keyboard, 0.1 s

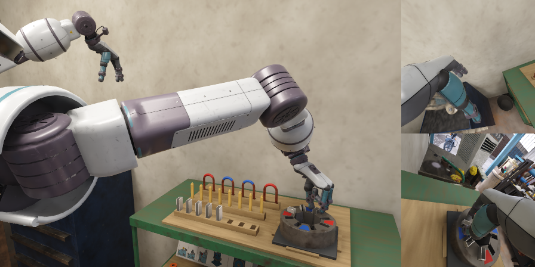R 415 476 909, -1 100 1, 54 1 -84, 9, tips 22 37 153, 24 76 155, 9 56 79. L -414 -11 1265, 0 100 0, -30 0 -95, 119, tips 21 14 152, 30 -130 154, 6 -130 154. Base. Camera 582, -1 20 98, 100 3 0

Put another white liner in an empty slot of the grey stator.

R> r2 z9 middle 0 -2 2
